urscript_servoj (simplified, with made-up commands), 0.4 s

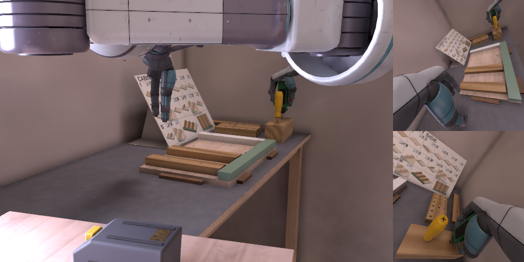R joints 128 64 -120 91 79 -36 23, 814 -452 994, 5 -3 -100, 98 19 5, 35, tips 6 28 151, 31 79 153, 6 88 155. L joints 113 83 -91 138 68 -58 37, 532 278 1063, 0 0 -100, -91 40 0, 60, tips 21 -18 154, 29 -98 155, 6 -98 154. Torso joints 485. Base. Camera -449 855 1259, 80 -56 -21, -57 -82 0
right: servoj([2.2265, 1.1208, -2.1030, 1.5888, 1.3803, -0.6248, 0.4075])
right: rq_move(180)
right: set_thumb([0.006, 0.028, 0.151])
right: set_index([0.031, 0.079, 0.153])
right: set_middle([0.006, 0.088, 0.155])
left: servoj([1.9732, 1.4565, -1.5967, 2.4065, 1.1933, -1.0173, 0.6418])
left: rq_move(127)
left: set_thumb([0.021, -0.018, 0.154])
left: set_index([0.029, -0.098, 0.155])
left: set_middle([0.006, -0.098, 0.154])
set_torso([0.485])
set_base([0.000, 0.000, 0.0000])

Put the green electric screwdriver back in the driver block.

right: servoj([2.2237, 1.1185, -2.1030, 1.5882, 1.3756, -0.6263, 0.4115])
right: rq_move(176)
right: set_thumb([0.005, 0.028, 0.151])
right: set_index([0.030, 0.080, 0.153])
right: set_middle([0.007, 0.089, 0.155])
left: servoj([1.9733, 1.4578, -1.5968, 2.4072, 1.1935, -1.0168, 0.6411])
left: rq_move(128)
left: set_thumb([0.022, -0.018, 0.154])
